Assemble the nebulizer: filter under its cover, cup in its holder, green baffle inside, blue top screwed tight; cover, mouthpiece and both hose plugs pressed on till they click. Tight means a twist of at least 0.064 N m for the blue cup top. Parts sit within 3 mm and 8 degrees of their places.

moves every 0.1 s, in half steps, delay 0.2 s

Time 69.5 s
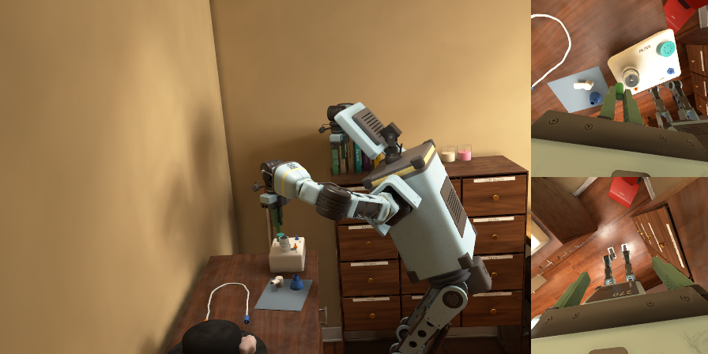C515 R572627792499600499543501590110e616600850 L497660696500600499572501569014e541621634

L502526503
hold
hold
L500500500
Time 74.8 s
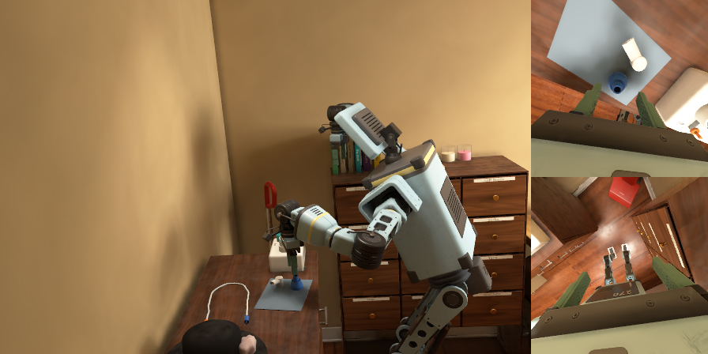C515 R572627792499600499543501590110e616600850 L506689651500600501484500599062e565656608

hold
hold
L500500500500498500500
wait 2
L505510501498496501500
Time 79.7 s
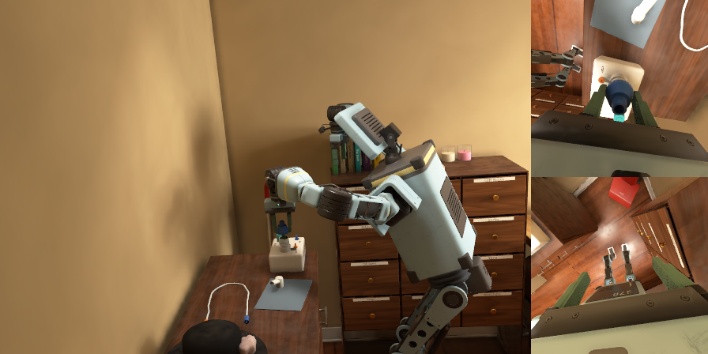C515 R572627792499600499543501590110e616600850 L500667691500600500401500512045e543622630

L500508504
L500510504
L500508507
L501508506
L500508504
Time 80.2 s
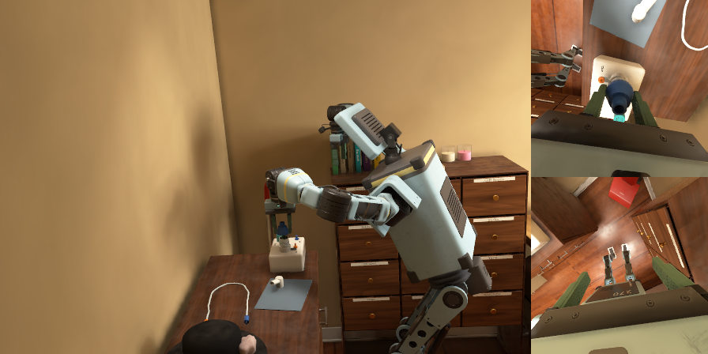C515 R572627792499600499543501590110e616600850 L500668692500600500401500512045e543623630

L500508504
L500510504
L500510504
L500508504
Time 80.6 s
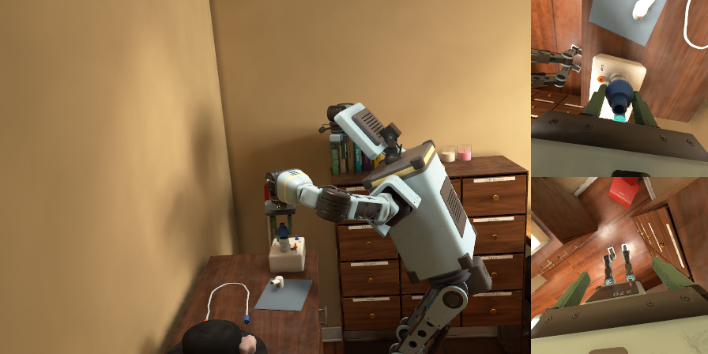C515 R572627792499600499543501590110e616600850 L500670693500600500401500512045e542624631

L500508504
L499510503
L500512500
L500510500
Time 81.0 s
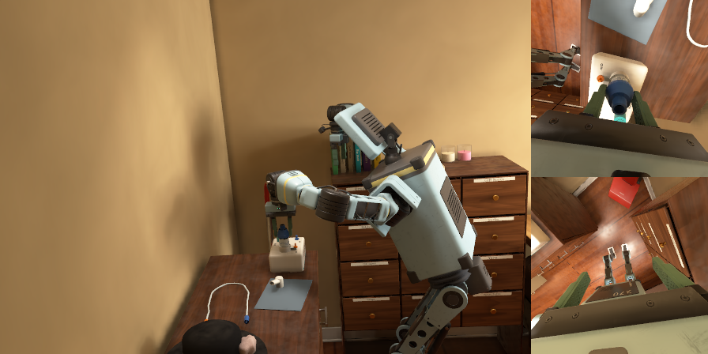C515 R572627792499600499543501590110e616600850 L500672694500600500401500512045e542624631

L500510500
L500510500
hold
hold
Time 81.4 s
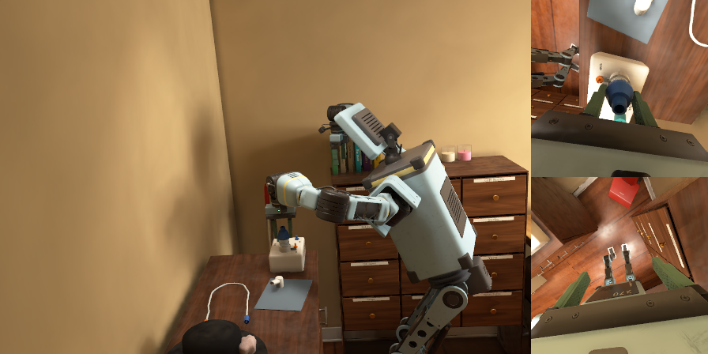C515 R572627792499600499543501590110e616600850 L500674694500600500401500512045e542624631

hold
L500504500500546500500
L500506500500592500500
L500506500502610499500e496514498
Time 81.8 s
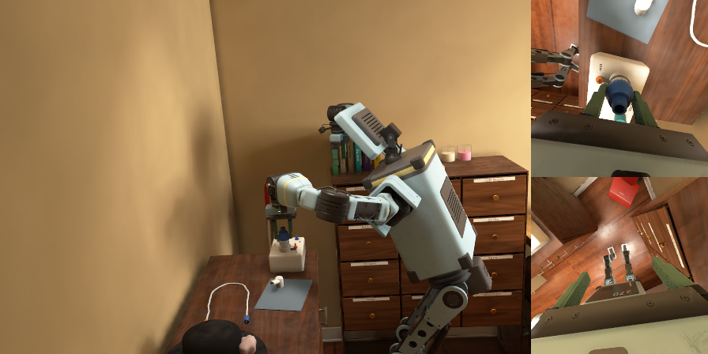C515 R572627792499600499543501590110e616600850 L500674694500600500401500515045e542624631

L500506500502612499500
L499506498502612499500
L500506500500612500500
L500506500500612500500e496514498
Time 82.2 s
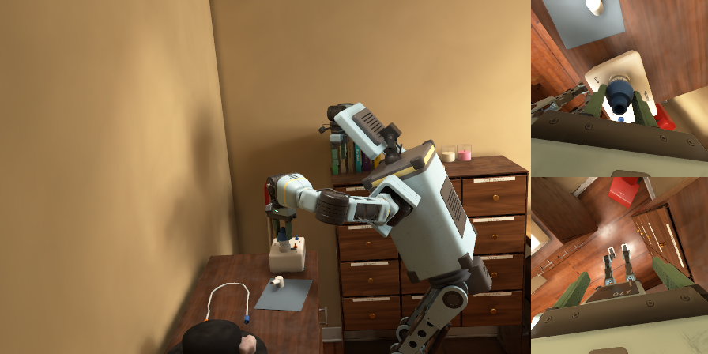C515 R572627792499600499543501590110e616600850 L500674694500600500442500582045e541626630

L500506500502614499500
L500506500502614499500
L500506500500612500500
L500506500500612500500
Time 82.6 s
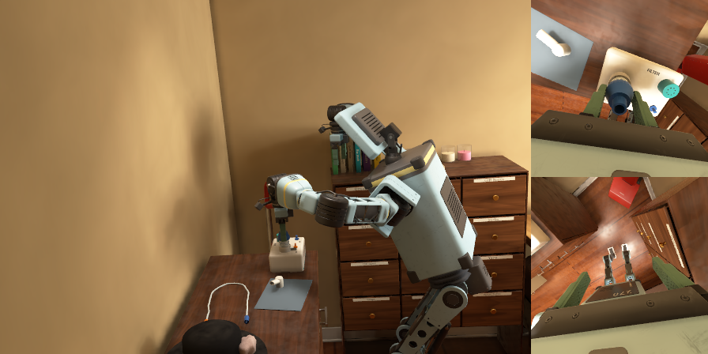C515 R572627792499600499543501590110e616600850 L500675694500600501522499598045e541628630

L500506500502612499500e497510499
L500506500502612499500
L500506500500612500500
L500506500500612500500e497510499
